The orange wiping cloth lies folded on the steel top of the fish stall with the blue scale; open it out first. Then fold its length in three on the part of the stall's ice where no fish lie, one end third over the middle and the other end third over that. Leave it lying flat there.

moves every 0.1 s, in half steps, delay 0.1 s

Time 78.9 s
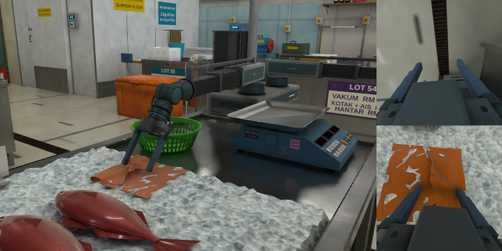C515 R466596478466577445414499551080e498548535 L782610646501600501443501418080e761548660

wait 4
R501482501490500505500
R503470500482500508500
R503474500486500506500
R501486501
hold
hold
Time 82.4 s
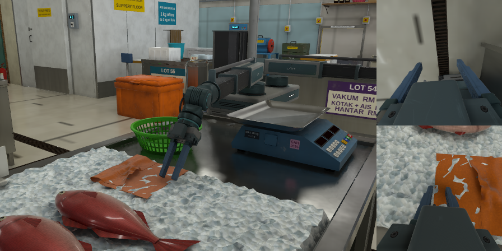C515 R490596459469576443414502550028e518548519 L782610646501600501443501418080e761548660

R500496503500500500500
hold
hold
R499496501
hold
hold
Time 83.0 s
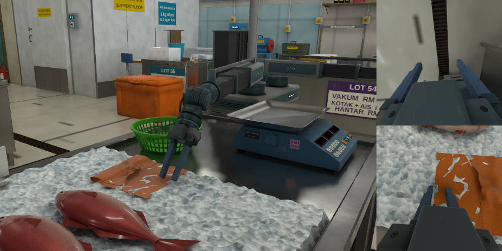C515 R490596459469576443413502550028e518548519 L782610646501600501443501418080e761548660

R499496501500500500472
hold
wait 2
R500496503
hold
hold
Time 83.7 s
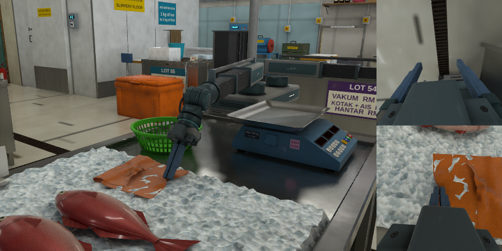C515 R490596459469576443413502550002e518548519 L782610646501600501443501418080e761548660

hold
R500492503482500467500
R497480503467500436500
R492470506468496429500
R493466504478492436500
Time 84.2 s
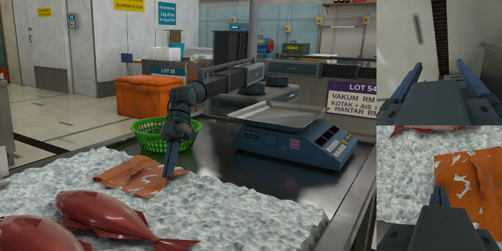C515 R489593459496572431421540546002e503548526 L782610646501600501443501418080e761548660

R486466509486488440500
R465462522490484444500
R390464567493486458500
R313472610495490473500
R277490630500496492500
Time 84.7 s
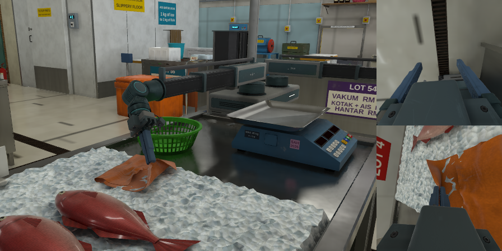C515 R467586472532560427441573534002e462548539 L782610646501600501443501418080e761548659

R291510622506500508500
R362528582510500521500
R439534538515500525500
R486522509512500517500
L501498501
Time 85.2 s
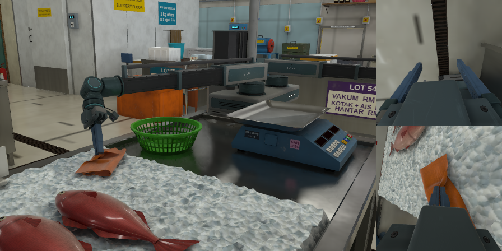C515 R436592490524570432432562539002e439548551 L782610646501600501443501418080e761548660

R501498501 L500498503
hold
R501496501
hold
R501496501500502503500
R501500501499506510500
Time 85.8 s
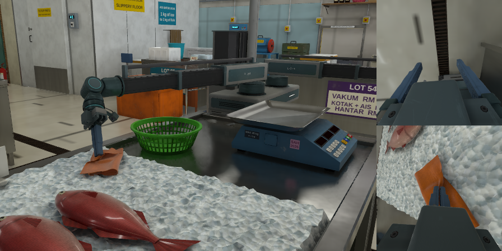C515 R436592491524570433431561540002e439548551 L782610646501600501443501418080e761548660

R501502501498508520500
R503504500499508527500
R507504496502508530500
R525502480502508524500
R544500465502508518500
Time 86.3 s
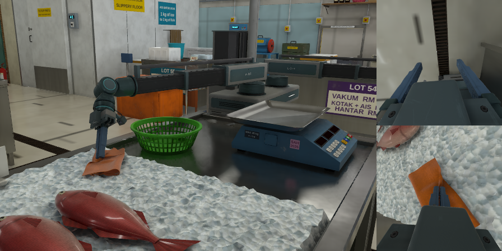C515 R438594488503573432423545545002e454548550 L782610646501600501443501418080e761548660

R555498456502510510500
R560496452500510503500
R560496452500508500500
R560496452500508500500
R550496459500508500500
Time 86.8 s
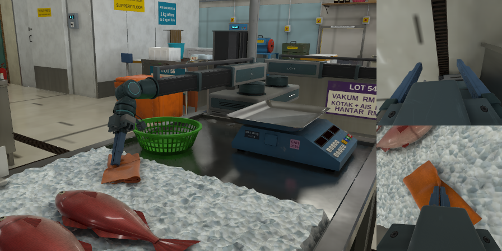C515 R452594477494574433425541551002e469548541 L782610646501600501443501418080e761548660

R535496472500506500500
R518494487
hold
hold
hold
hold
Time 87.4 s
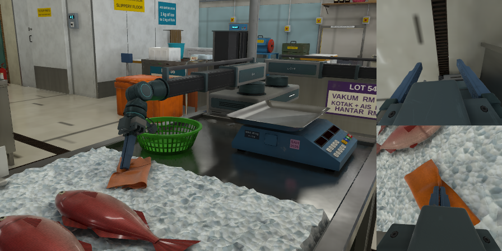C515 R459594471492574433426541554002e478548535 L782610646501600501443501418080e761548660

R500496500500500500514
hold
hold
R500496503
hold
hold
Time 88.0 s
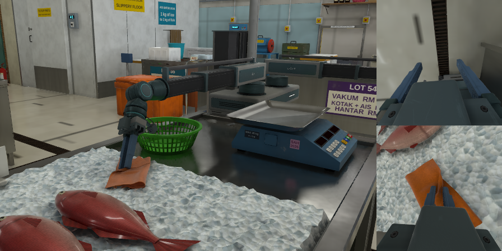C515 R459594471492574433426541554016e478548535 L782610646501600501443501418080e761548660

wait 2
R497484506493504510500
R496470510486510523500
R502464513487512534500
R507464513494510541500
R520472514503508544500
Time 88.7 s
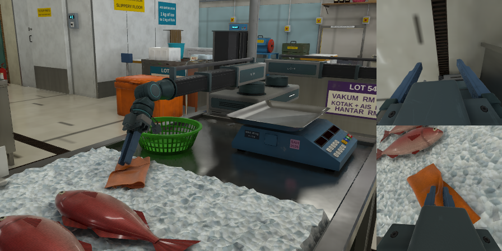C515 R459589473475566429423531556016e490548540 L782610646501600501443501418080e761548660

R534478513510506542500
R539486512512506534500
R533492512513506524500
R517496508
R507496504503500506500
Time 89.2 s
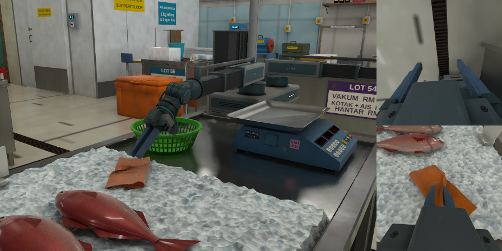C515 R467586475452561437421501561016e508548538 L782610646501600501443501418080e761548660

R500496503501500501500
hold
hold
hold
hold
R503506500508508500497
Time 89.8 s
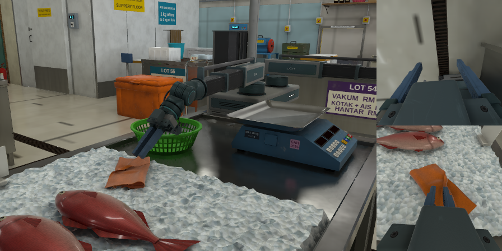C515 R468586475451561437421500561016e509548538 L782610646501600501443501418080e761548660

R507516498516518501500
R511518494518522501500
R508516497518520501500
R506508500513512501500
hold
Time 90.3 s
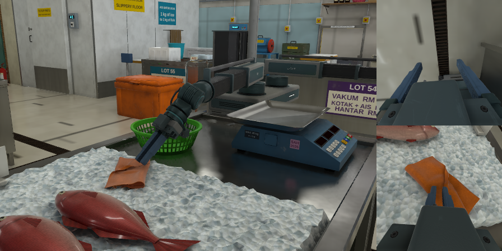C515 R470591474442568455431490572013e515548526 L782610646501600501443501418080e761548660

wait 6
R501496501
hold
hold
hold
R499500501500502497500
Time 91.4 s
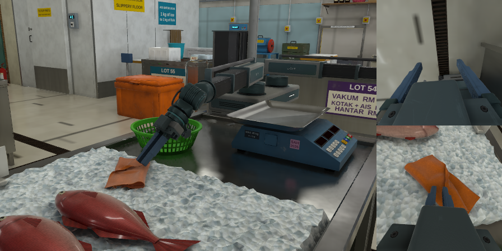C515 R470591474442568455432489572013e515548526 L782610646501600501443501418080e761548660

R500504500504502496500
R501508501506500494500
R501508501506500494500
R499506504506500494500
R500506503504500496500
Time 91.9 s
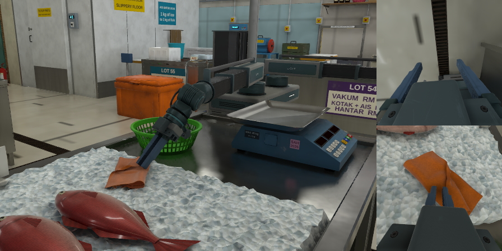C515 R470594474445573459432489572013e513548524 L782610646501600501443501418080e761548660

R500504503503502494500
R499502501503502497500
R499502501503500497500
R500502503503500497500
hold
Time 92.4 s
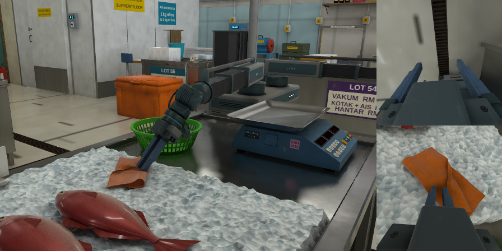C515 R470595474447576461432490572013e512548522 L782610646501600501443501418080e761548660

R500502503503500497500
R499498501500500500500
hold
hold
hold
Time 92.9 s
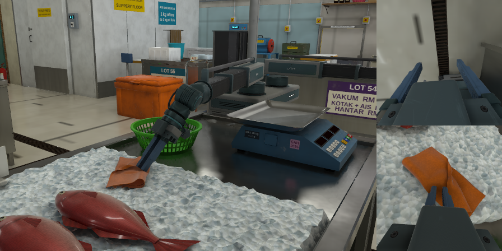C515 R470595474447576461432490572013e512548522 L782610646501600501443501418080e761548660

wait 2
R492498509496500496540
R485498516493500493540
R481498523493500493540
R482498522494500494540
R481498520497500497540
R482498519499500499537
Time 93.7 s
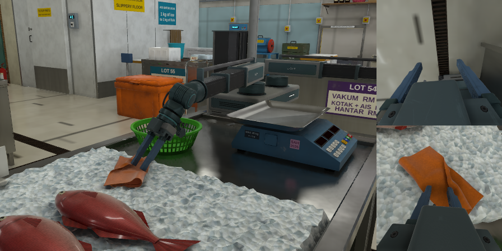C515 R466595478451576457432497573050e506548529 L782610646501600501443501418080e761548660

R490498513
hold
R499498501
hold
hold
R501498501500504497500
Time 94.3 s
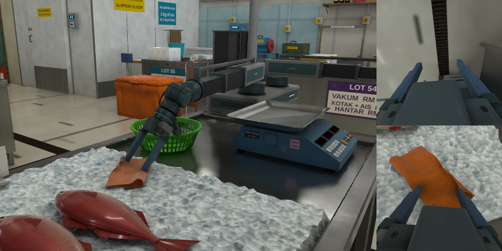C515 R464595480451576457432498573079e505548531 L782610646501600501443501418080e761548660

R501498501500510497500
R506498500499518499500
R510498501500526500500
R513498498503532500500
R513498498503534500500
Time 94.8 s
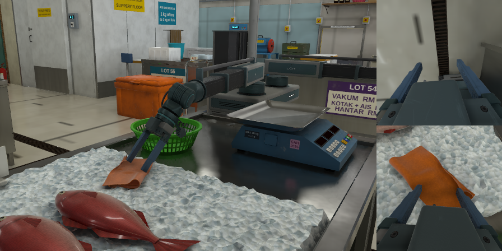C515 R466595480446576464444500583079e510548525 L782610646501600501443501418080e761548660

R513498498500536500500
R513498498500538500500
R511498497503536500500
R510498495503534500500
R508498497500528500500
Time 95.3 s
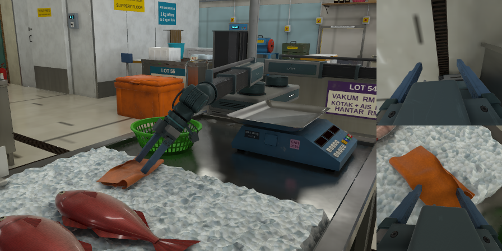C515 R469595479437576483473499596079e517548513 L782610646501600501443501418080e761548660

R507498498500522500500
hold
R500498500503504500500
hold
hold
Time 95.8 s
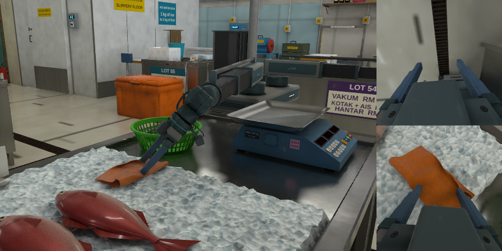C515 R470595478436576491485499599079e518548508 L782610646501600501443501418080e761548660

R503478503497496511500
R509460503494490524500
R516452507494478527500
R519454507494468524500
R520464508495460517500
